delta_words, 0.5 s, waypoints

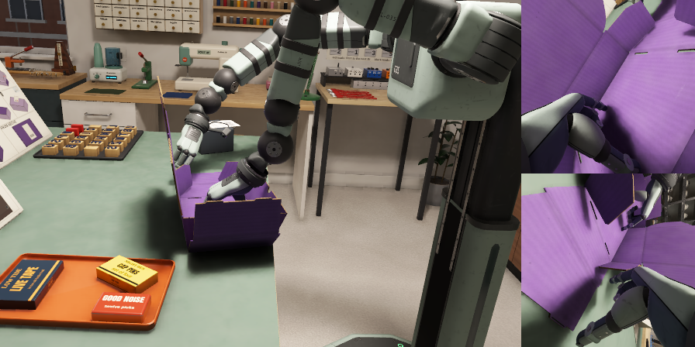R -190 411 1065, -46 89 -1, 7 3 -100, 60, tips 13 -10 103, 13 89 104, 5 37 62, -8 33 56. L -58 431 835, -2 100 0, 100 2 1, 62, tips 13 13 102, 13 -87 104, 5 -37 63, -8 -34 56. Base. Camera 442, 2 36 93, 100 -5 0

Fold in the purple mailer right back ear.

R right 40 up 20 near 30 cw 2 close 1t501501501i499500500m500500500r501500500 L right 4 down 12 away 2 tipaway 0 close 15t503491502i503512502m500501500r500500500 B500500500
